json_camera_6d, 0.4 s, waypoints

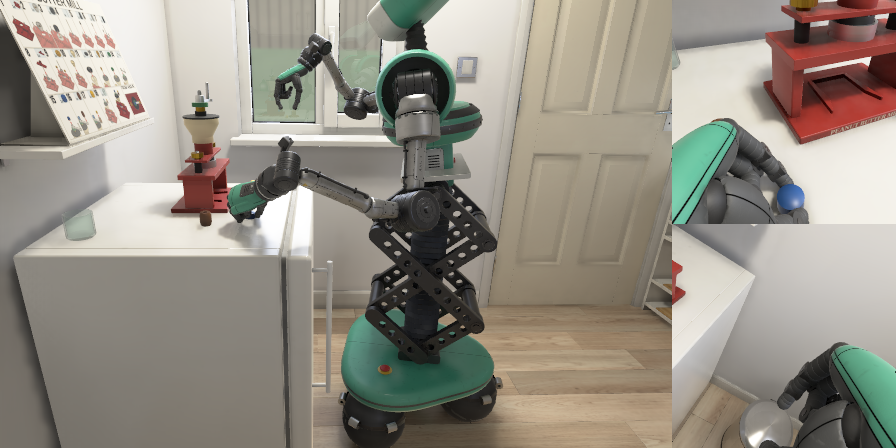R -159 -390 1474, -2 98 20, -100 -1 -4, 17, tips 15 24 124, 15 70 125, 7 43 74, -10 41 66, -21 39 60. L -208 -24 1080, -3 54 84, 100 9 -2, 8, tips 18 -31 124, 16 -63 125, 7 -45 62, -10 -43 56, -22 -41 51. Base. Camera 1219, 2 -94 -35
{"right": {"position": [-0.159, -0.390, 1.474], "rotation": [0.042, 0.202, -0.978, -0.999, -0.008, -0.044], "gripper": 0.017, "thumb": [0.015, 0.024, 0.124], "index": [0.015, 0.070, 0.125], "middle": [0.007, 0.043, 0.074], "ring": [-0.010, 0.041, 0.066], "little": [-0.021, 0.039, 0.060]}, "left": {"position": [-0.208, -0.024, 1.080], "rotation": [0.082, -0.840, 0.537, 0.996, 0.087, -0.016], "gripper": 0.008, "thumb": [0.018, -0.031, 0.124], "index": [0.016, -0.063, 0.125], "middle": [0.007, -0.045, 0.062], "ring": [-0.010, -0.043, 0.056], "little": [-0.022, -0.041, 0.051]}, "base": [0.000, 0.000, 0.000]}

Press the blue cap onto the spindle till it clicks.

{"right": {"position": [-0.159, -0.389, 1.474], "rotation": [0.043, 0.205, -0.978, -0.999, -0.011, -0.046], "gripper": 0.017, "thumb": [0.015, 0.025, 0.124], "index": [0.015, 0.070, 0.125], "middle": [0.007, 0.043, 0.074], "ring": [-0.010, 0.041, 0.066], "little": [-0.021, 0.039, 0.060]}, "left": {"position": [-0.209, -0.023, 1.081], "rotation": [0.082, -0.840, 0.537, 0.996, 0.086, -0.017], "gripper": 0.000, "thumb": [0.017, -0.031, 0.124], "index": [0.016, -0.063, 0.126], "middle": [0.007, -0.045, 0.062], "ring": [-0.011, -0.042, 0.056], "little": [-0.021, -0.041, 0.052]}, "base": [0.000, 0.000, -0.001]}
